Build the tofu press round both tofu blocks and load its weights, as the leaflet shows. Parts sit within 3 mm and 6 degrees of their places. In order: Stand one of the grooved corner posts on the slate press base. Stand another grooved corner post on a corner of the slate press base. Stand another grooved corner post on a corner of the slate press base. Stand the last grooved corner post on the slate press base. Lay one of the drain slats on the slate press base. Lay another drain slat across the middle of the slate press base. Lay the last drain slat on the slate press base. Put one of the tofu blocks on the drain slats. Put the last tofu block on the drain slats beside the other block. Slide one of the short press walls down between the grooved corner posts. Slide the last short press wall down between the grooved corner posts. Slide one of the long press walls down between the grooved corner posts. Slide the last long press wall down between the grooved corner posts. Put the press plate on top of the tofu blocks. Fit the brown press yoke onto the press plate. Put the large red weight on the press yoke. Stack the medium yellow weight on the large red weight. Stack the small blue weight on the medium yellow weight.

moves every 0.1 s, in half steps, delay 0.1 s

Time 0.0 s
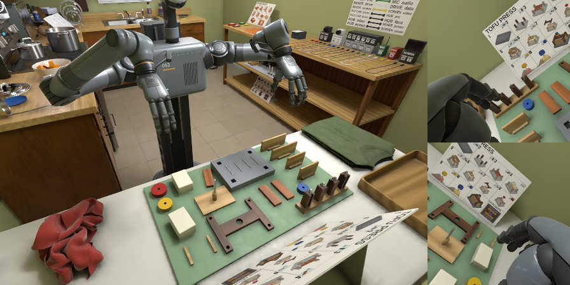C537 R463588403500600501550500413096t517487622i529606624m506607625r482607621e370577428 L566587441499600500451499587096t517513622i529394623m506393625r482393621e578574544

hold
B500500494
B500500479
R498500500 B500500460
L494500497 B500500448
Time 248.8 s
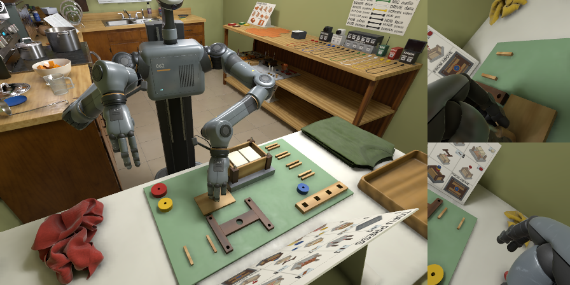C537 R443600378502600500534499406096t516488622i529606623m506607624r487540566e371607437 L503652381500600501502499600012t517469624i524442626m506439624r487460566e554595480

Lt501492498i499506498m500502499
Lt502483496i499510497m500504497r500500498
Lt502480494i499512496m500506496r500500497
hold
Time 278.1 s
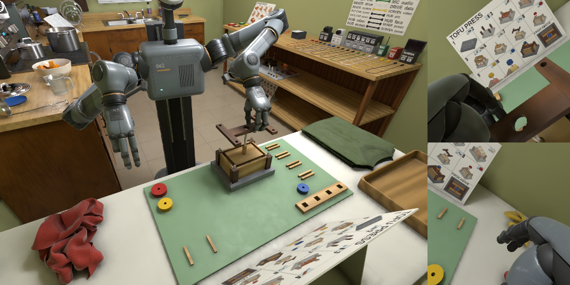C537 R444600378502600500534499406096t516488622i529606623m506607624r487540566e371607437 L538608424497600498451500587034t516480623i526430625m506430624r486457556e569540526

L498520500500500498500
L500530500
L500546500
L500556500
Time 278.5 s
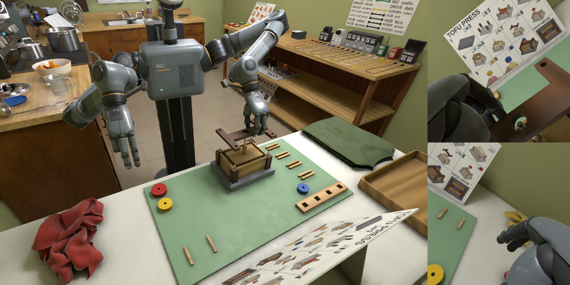C537 R443600378502600500534499406096t516488622i529606623m506607624r487540566e371607437 L538615423498600498451500587034t516480623i526430625m506430624r486457556e570541524

L500552500500500500500
L500542500e507520487
L500526502e507518493
L500514502
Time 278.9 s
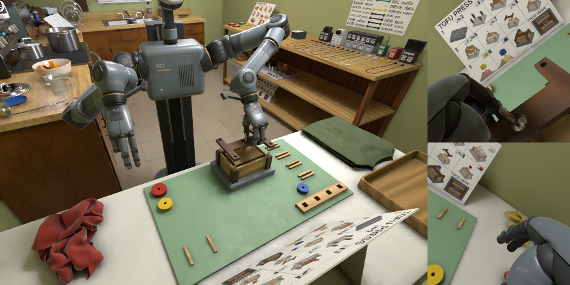C537 R443601377502600500534499406096t516488622i529606623m506607624r487540566e371607437 L538624423498600499451500587034t516480623i526430625m506430624r486457556e571544521

hold
hold
hold
L500500500
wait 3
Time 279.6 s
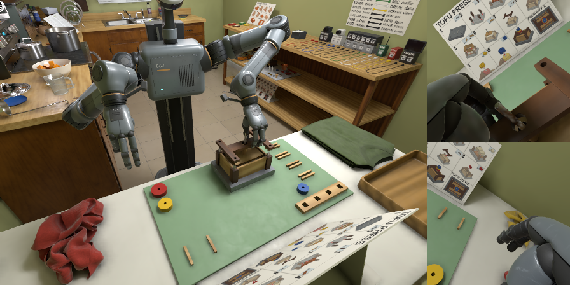C537 R444601378502600500534499406096t516488622i529606623m506607624r487540566e371607437 L538626424498600498451500587034t516480623i526430625m506430624r486457556e571545520

hold
hold
hold
hold
hold
Lt505468490
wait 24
L500502500
L502508500
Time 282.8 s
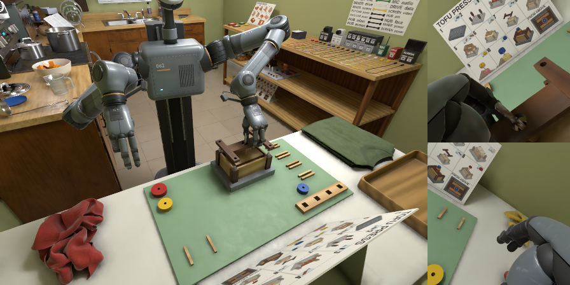C537 R444601378502600500534499406096t516488622i529606623m506607624r487540566e371607437 L538626423498600498451500587034t517480623i526430625m506430624r486457556e571545520

L502510500
L500510502
L498512502
L498512500
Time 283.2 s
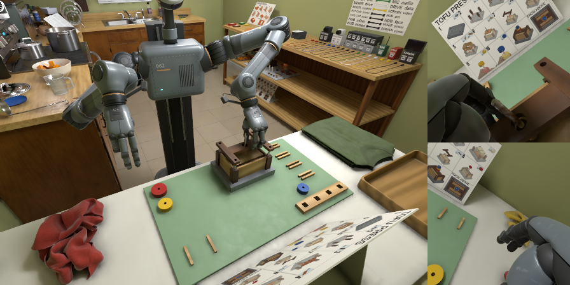C537 R444601378502600500534499406096t516488622i529606623m506607624r487540566e371607437 L538628424498600498451500587034t517480623i526430625m506430624r486457556e571546519

L500510498
L500508500
L498506500
L498504500
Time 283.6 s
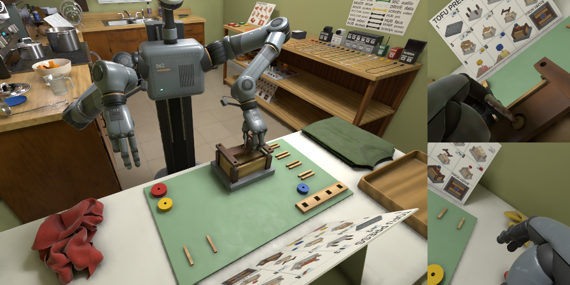C537 R444601378502600500534499406096t516488622i529606623m506607624r487540566e371607437 L538631423498600498451500587034t517480623i526430625m506430624r486457556e571547518

L500502498
L502502500
hold
L502500504
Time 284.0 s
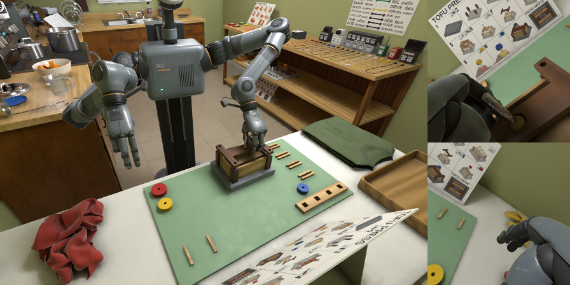C537 R443601377502600500534499406096t516488622i529606623m506607624r487540566e371607437 L538631423498600498451500587034t517480623i526430625m506430624r486457556e571547518

L500500504
L498500502
L496500498
hold
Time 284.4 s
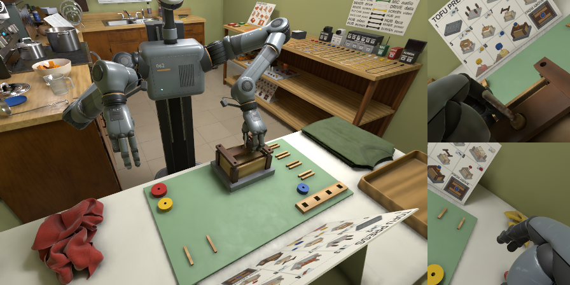C537 R444600378502600500534499406096t516488622i529606623m506607624r487540566e371607437 L538631424498600498451500587034t517480623i526430625m506430624r486457556e572547518

L500502498
L502502500
L502504502
L500506502
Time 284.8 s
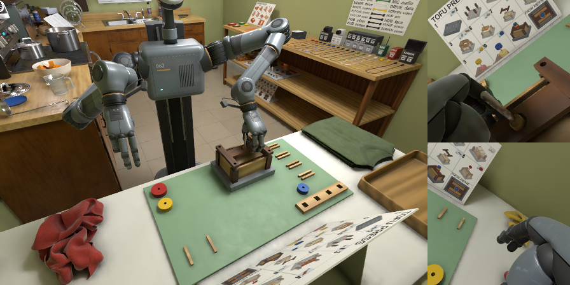C537 R444601378502600500534499406096t516488622i529606623m506607624r487540566e371607437 L538632423498600498451500587034t517480623i526430625m506430624r486457556e572548518

hold
hold
L500500500
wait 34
L500506500
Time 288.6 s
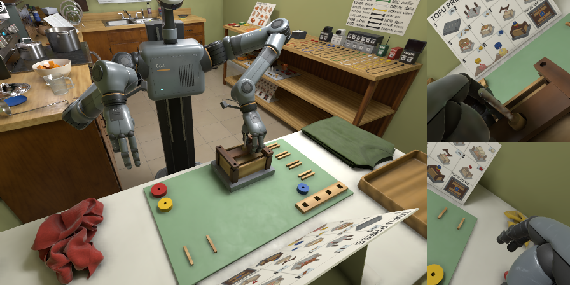C537 R444601378502600500534499406096t516488622i529606623m506607624r487540566e371607437 L538633423498600498451500587034t517480623i526430625m506430624r486457556e572548518

L500512500
L500512500
L500508500
hold
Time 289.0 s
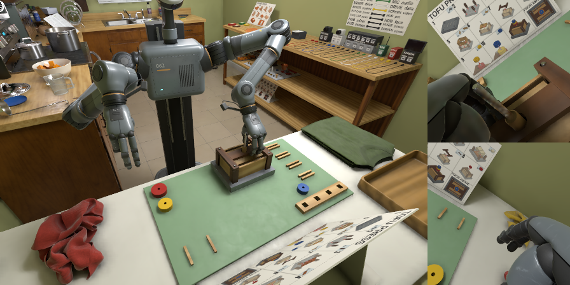C537 R444601377502600500534499406096t516488622i529606623m506607624r487540566e371607437 L538635423498600498452500587034t517480623i526430625m506430624r486457556e572549517

hold
hold
hold
hold
hold
hold
hold
hold
hold
hold
hold
hold
Lt504469491
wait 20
R486498497500504500500 Lt503474493i499516495m500509497
R466494495500508500500 Lt501490499i500506499m500504499
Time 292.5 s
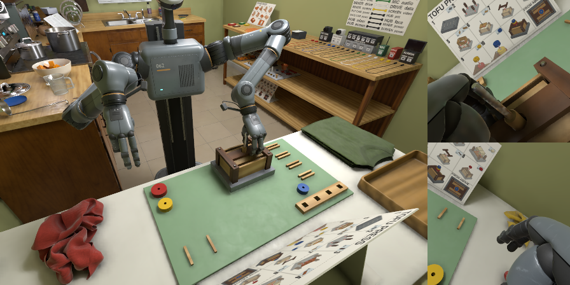C537 R443600377502600500533499406096t516488622i529606623m506607624r487540566e371607437 L538635423497600498451500587034t517480623i526430625m506430624r486457556e572549517

R443490491500512500500 L500498502t500501500i500499500m500499500
R425486487500516500500 L500494502t500501500i500499500m500499500
R415486486500518500500 L500482500t500501500i500498500m500498500
R407488486500520502500 L498462498t500501500i500498500m500498500
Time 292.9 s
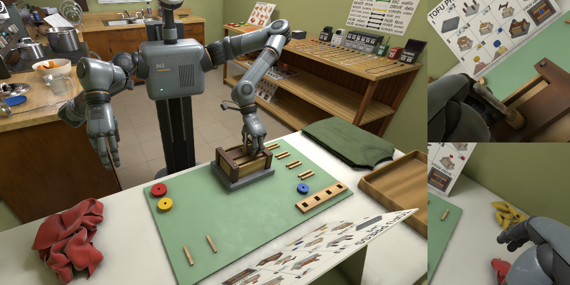C537 R427598375502600499522499402096t516488622i529606623m506607624r487540566e363606441 L538633424497600498451500587039t516483624i526428625m506428624r486457556e572548518

R405492485500522502500 L488438495500504500500t500504500i501494500m500495500r500501501e491474513
R405494485500522500500 L475422492500508500500t500508499i501490499m500490500r500501505e485466509
R411502486500520500500 L451424482502512498500t500512499i501486499m500485500r500503506
R421510487500518502500 L430438474502518498500t500514500i502484499m500482500r500502507
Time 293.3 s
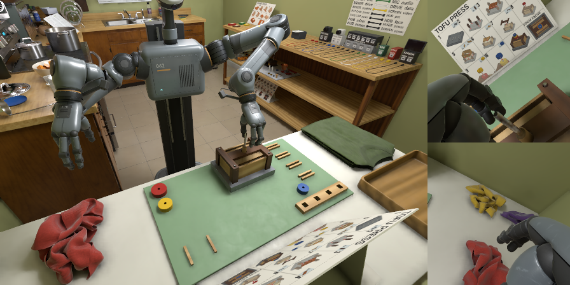C537 R409597372502600499507499400096t516488622i529606623m506607624r487540566e357606446 L534620422497600498455500589051t516488623i527420625m506421624r487458559e570544520

R447518489500512502500 L415460466500522500500t501514500i501485500m500484500r500501505
R472520494500506500500 L407480462500524500500m500491500r500500504
R490514497 L405496461500524500500e462478430
L405508463500524498500
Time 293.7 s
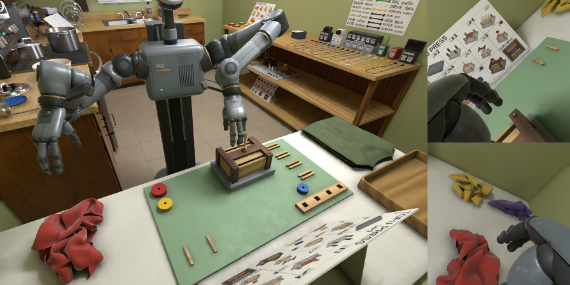C537 R399601370502600499500499400096t516488622i529606623m506607624r487540566e353608451 L512613414498600500473500596084t517503623i528403625m506403624r487460566e562537506

L405516465500524498500r500500501
L407522466500524500500
L409528464500524502500e454508432
L411534464500524500500e450512433
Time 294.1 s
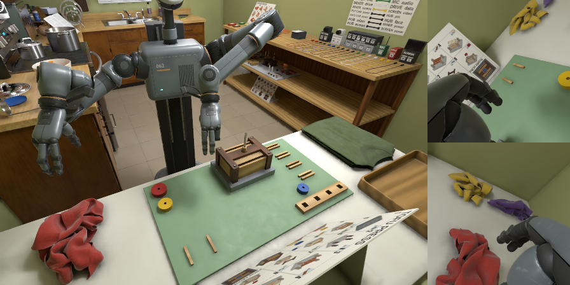C537 R399601370502600499500499400096t516488622i529606623m506607624r487540566e353608451 L494617407499600501489499599084t517504623i528403625m506403624r487460567e555537494

L411536466498524500500e450520435
L411540466498524500500e449528437
L415548466500522500500e447534439
L419552467500522500500e445540443
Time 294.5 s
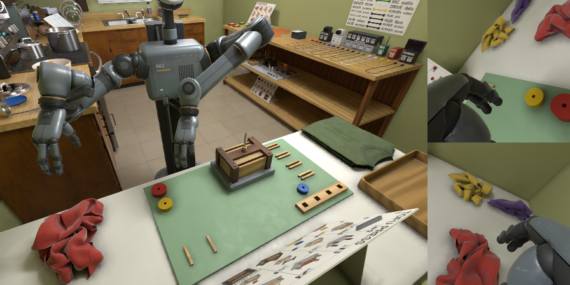C537 R399601370502600499500499400096t516488622i529606623m506607624r487540566e353608451 L472627399500600501509499600084t517504623i528403625m506403624r487460567e540543476

L422556469498522500500e446544449
L426562469498518502500e448552453
L436566474498516502500e451554460
L450566479498514500500e459554468
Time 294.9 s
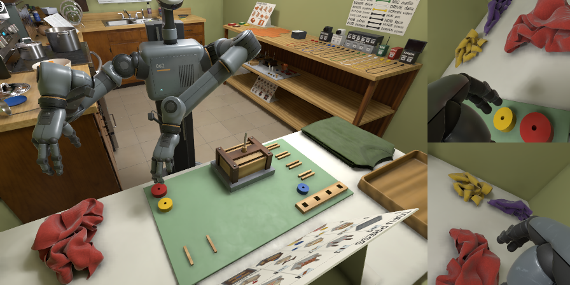C537 R399601370502600499500499400096t516488622i529606623m506607624r487540566e353608451 L457638393500600502522498598084t517504623i528403625m506403624r487460567e531550467

L471556487498508500500e474546480
L489542493498504500500e487532489
L498522498
hold
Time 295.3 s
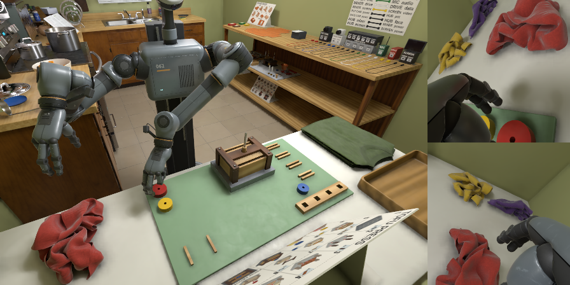C537 R399601370502600499500499400096t516488622i529606623m506607624r487540566e353608451 L451650391501600501528499596084t517504623i528403625m506403624r487460567e523560462

hold
hold
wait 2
L502498498
hold
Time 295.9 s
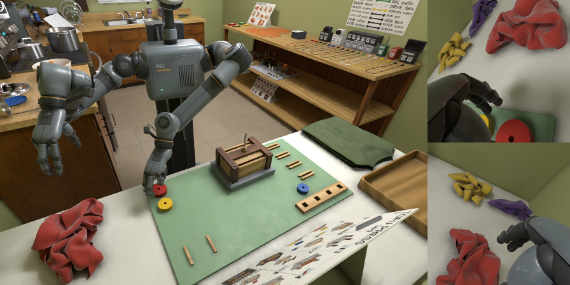C537 R399601370502600499500499400096t516488622i529606623m506607624r487540566e353608451 L451650391500600501528499596084t517504623i528403625m506403624r487460567e524560462

hold
hold
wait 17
L500512500t500492500i499505500m500505500
L500524500
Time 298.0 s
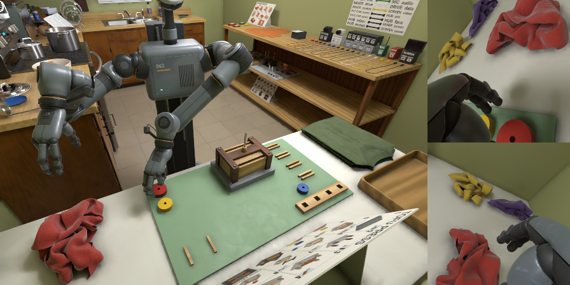C537 R399601370502600499500499400096t516488622i529606623m506607624r487540566e353608451 L451650390500600500528499596082t517503623i528404625m506404624r487460567e524561462

L500532502t500493500i500505500m500505500
L500532502500500502500t500493500i500505500m500505500
L500526500t500493500i499505500m500505500
L502518500t500493500i499505500m500505500
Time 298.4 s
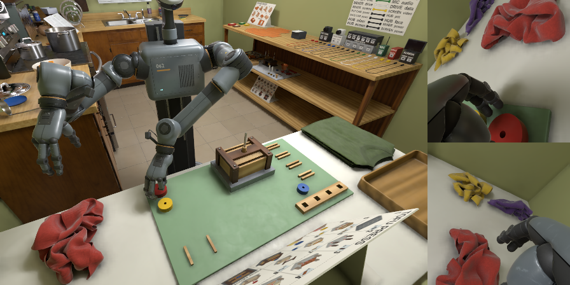C537 R399601370502600499500499400096t516488622i529606623m506607624r487540566e353608451 L451657390500600501527499596065t517493623i527411625m506411624r487460567e524566461

L500512500t500494500i500505500m500505500
L500508500t499495500i500505500m500505500
Lt499500500i500505500m500505500
Li500505500m500505500
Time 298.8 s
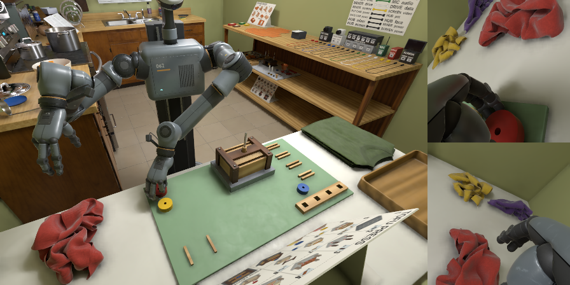C537 R399601370502600499500499400096t516488622i529606623m506607624r487540566e353608451 L451659391500600501528500596056t517489623i527417625m506417624r487460567e524567461

Li500505500m500505500
Li500505500m500505500
Li500505500m500505500
Lt500495500i500502500m500501500
Lt501484499i500505499m500505499r500500498
Lt502474497i499510499m500509498r500500497
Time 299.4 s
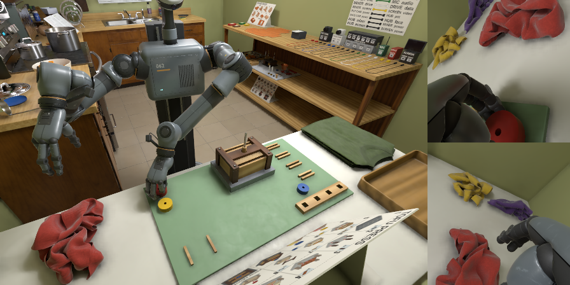C537 R399601370502600499500499400096t516488622i529606623m506607624r487540566e353608451 L451659390500600500527500596051t517489623i526422625m506422625r487460566e524567461

Lt502472496i499512498m500512497
Lt502472495i499514498m500514496r500500497
Li499515497r500500497
hold
Lr500500497
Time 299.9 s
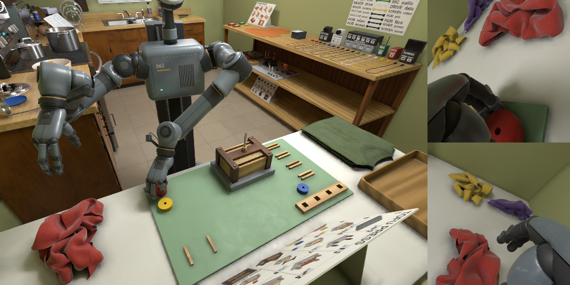C537 R399601370502600499500499400096t516488622i529606623m506607624r487540566e353608451 L451659391500600501527499596048t517487624i526423625m506422624r487460562e524567461

hold
hold
Li499514498r500499497
L500490500
L502474500e498476502
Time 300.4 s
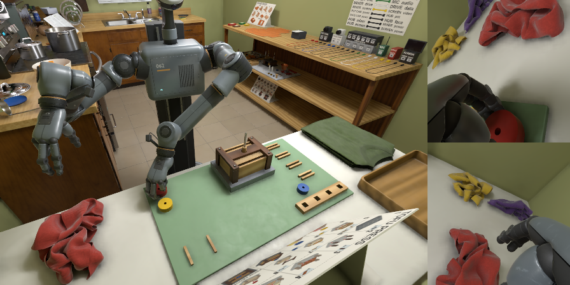C537 R399601370502600499500499400096t516488622i529606623m506607624r487540566e353608451 L451659391500600501527499596048t517487624i526423625m506422624r487459558e524567461

L512452505
L529430513r500499499
L546420520
L562422526e553436539
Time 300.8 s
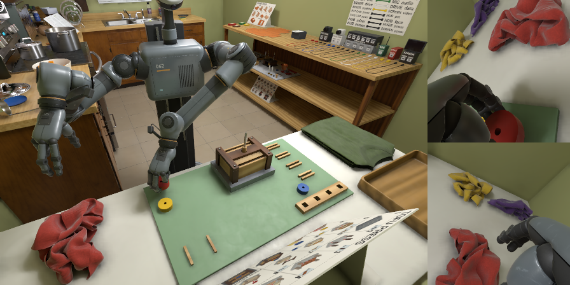C537 R398601370502600499500499400096t516488622i529606623m506607624r487540566e353608451 L455647392500600500527500596048t516487624i526423625m506422624r487458557e527560463

L570430526e552438545
L576434529e555444553
L578438531e557450559
L582440531e553454563
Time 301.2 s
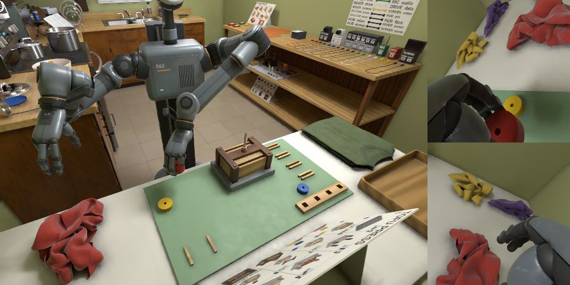C537 R399601370502600499500499400096t516488622i529606623m506607624r487540566e353608451 L471633398499600500527500596048t516487624i526423625m506422624r486458556e540547473

L584442532e550458569
L583446534502498498500e548466573
L585448534e546472574
L585452534e543476578
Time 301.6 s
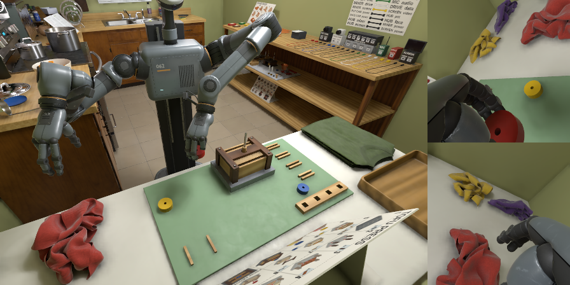C537 R399601370502600499500499400096t516488622i529606623m506607624r487540566e353608451 L491620405500600500526500596048t516487624i526423625m506422624r486458556e554537492

L587454534500500500500e539482580
L587456534e537490582
L589458534e533498581
L591462534e531506579
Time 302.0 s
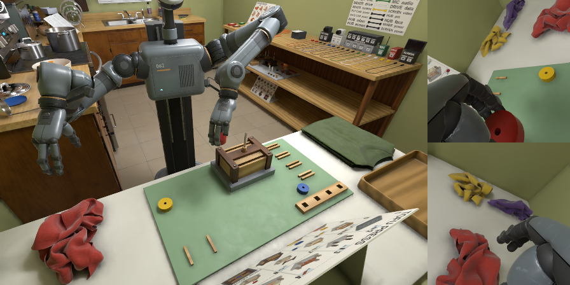C537 R399601370502600499500499400096t516488622i529606623m506607624r487540566e353608451 L511610413499600500526500596048t516487624i526423625m506422624r486458556e563535510

L589468534e527514575
L585478534e524518568
L570492526e517518552
L547506516500498498500
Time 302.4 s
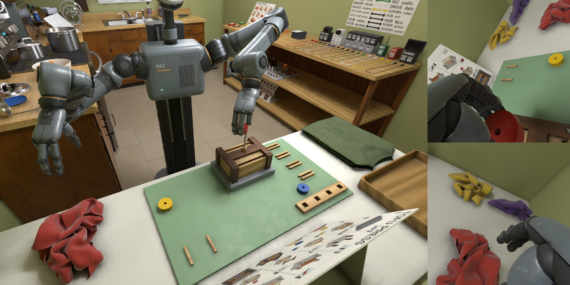C537 R399601370502600499500499400096t516488622i529606623m506607624r487540566e353608451 L529606419499600500527500596048t516487624i526423625m506422624r486458556e568539525

L523510508
hold
L500500500
hold
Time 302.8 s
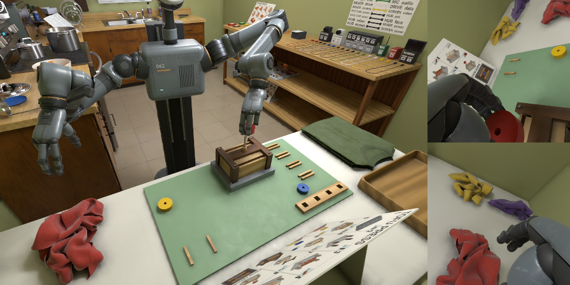C537 R399601370502600499500499400096t516488622i529606623m506607624r487540566e353608451 L532608420500600500526500597048t516487624i526423625m506422624r486458556e569540526

hold
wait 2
L498496502
hold
hold
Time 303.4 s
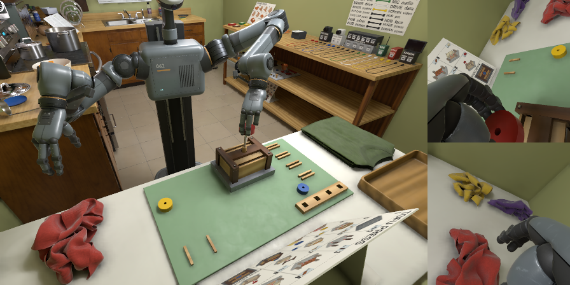C537 R399601370502600499500499400096t516488622i529606623m506607624r487540566e353608451 L531608420500600500526500597048t516487624i526423625m506422624r486458556e569540526

Lt504472495
hold
hold
hold
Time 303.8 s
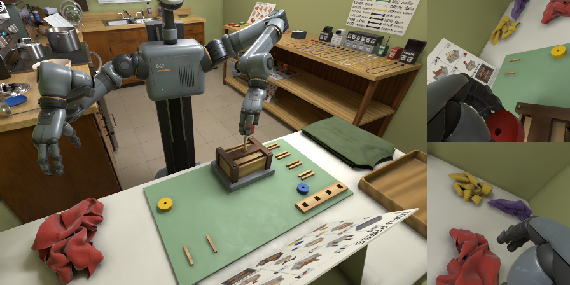C537 R399601370502600499500499400096t516488622i529606623m506607624r487540566e353608451 L531608420500600500526500597048t517487624i526423625m506422624r486458556e569540526

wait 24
Lt502472494m500513497
hold
hold
hold
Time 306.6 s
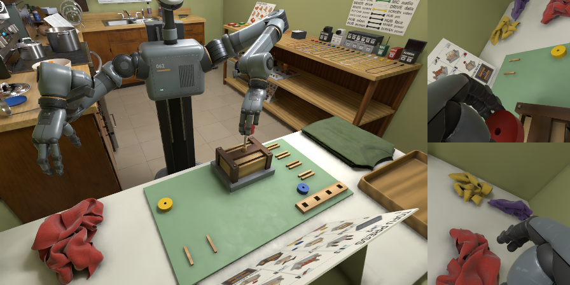C537 R399601370502600499500499400096t516488622i529606623m506607624r487540566e353608451 L531608420500600500526500597048t516487624i526422625m506422625r486458556e569540526

L498504502502500502500
L498510504502500504500
L500510502
L500506502502500502500
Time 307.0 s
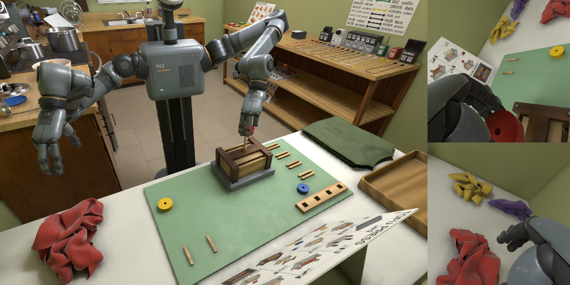C537 R399601370502600499500499400096t516488622i529606623m506607624r487540566e353608451 L531610421498600501526500597048t516487624i526422625m506422625r486458556e569541526

L500504502
L500506502
L500506502
L500506502
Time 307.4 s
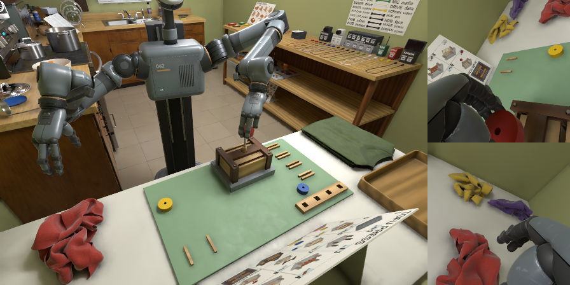C537 R399601370502600499500499400096t516488622i529606623m506607624r487540566e353608451 L531611421497600502526499597048t516487624i526422625m506422625r486458556e570541526

hold
hold
L498496500
hold
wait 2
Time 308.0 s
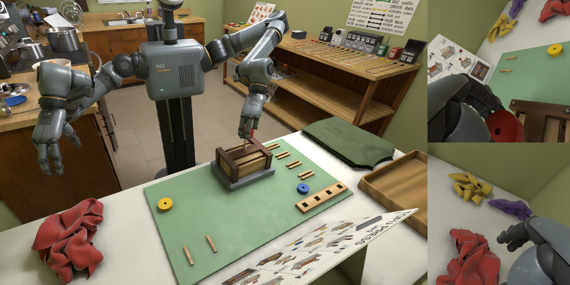C537 R399601370502600499500499400096t516488622i529606623m506607624r487540566e353608451 L531612421498600502526499597048t516487624i526422625m506422625r486458556e570541526

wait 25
Lt504473495
hold
hold
hold
hold
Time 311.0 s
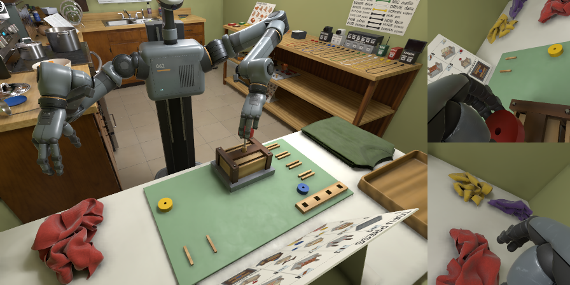C537 R399601370502600499500499400096t516488622i529606623m506607624r487540566e353608451 L531612421498600502526499597048t517487624i526422625m506422625r486458556e570541526

L500500500
L498510500
L498524500
L498540502
L500550502
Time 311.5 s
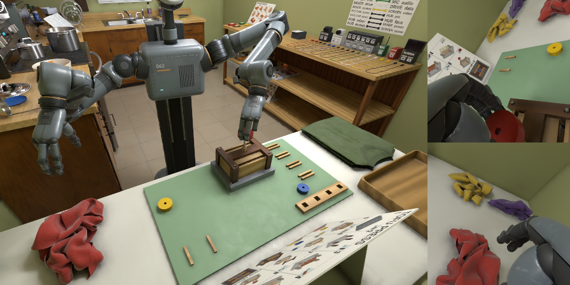C537 R399601370502600499500499400096t516488622i529606623m506607624r487540566e353608451 L531616421498600502526499597048t517487624i526422625m506422625r486458556e570542524

L500546500e501506484
L500536500e499502486
L498522500
L500512502
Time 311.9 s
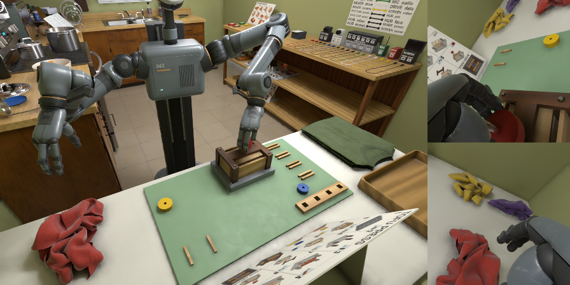C537 R399601370502600499500499400096t516488622i529606623m506607624r487540566e353608451 L531625421498600502526499597048t517487624i526422625m506422625r486458556e570543521

L500502502
Lt502472494
hold
hold
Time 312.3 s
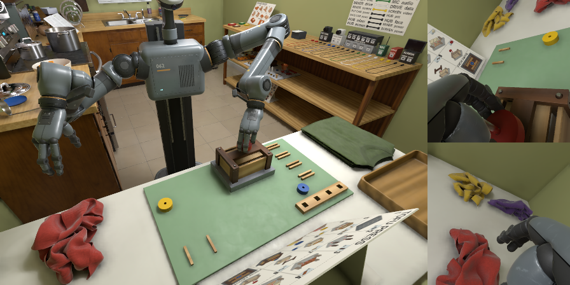C537 R399601370502600499500499400096t516488622i529606623m506607624r487540566e353608451 L531627421497600502526499597048t517487624i526422625m506422625r486458556e570544521

hold
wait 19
L500500500t501486498i500507499m500507498
L500498500t500499500i500501500m500501500
Lt500501500i500499500m500499500
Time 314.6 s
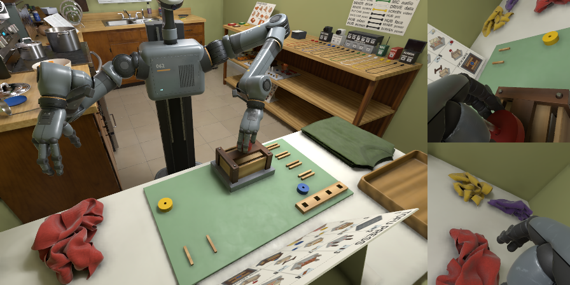C537 R399601370502600499500499400096t516488622i529606623m506607624r487540566e353608451 L531627421497600502526499597050t517488624i526422625m506422625r486458556e570544521

Lt500501500i500498500m500498500
Lt500501500i500498500m500498500
Lt500502500i500497500m500497500
Lt500507500i501492500m500492500r500501504
